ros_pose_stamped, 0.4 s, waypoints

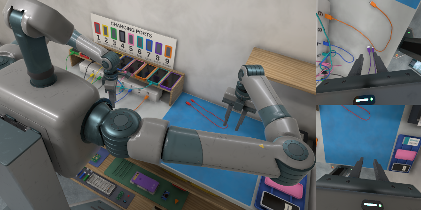R 500 -490 1097, 0 0 -100, -1 -100 0, 40. L 482 110 948, -1 0 -100, -89 -45 1, 40. Base. Camera -280 -501 1839, 66 31 -68, 47 -88 6
right_pose: {position: {x: 0.4996, y: -0.4895, z: 1.0975}, orientation: {x: 1.000, y: -0.003, z: -0.001, w: 0.001}}
right_gripper: {position: 0.0398}
left_pose: {position: {x: 0.4817, y: 0.1104, z: 0.9475}, orientation: {x: 0.851, y: -0.525, z: -0.004, w: 0.001}}
left_gripper: {position: 0.0398}
base: {forward: 0.0000, left: 0.0000, turn_left: 0.000}

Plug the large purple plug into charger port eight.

right_pose: {position: {x: 0.4993, y: -0.4893, z: 1.0975}, orientation: {x: 1.000, y: -0.003, z: -0.001, w: 0.002}}
left_pose: {position: {x: 0.4810, y: 0.1100, z: 0.9087}, orientation: {x: 0.850, y: -0.526, z: -0.001, w: 0.000}}
base: {forward: 0.0001, left: 0.0000, turn_left: 0.000}
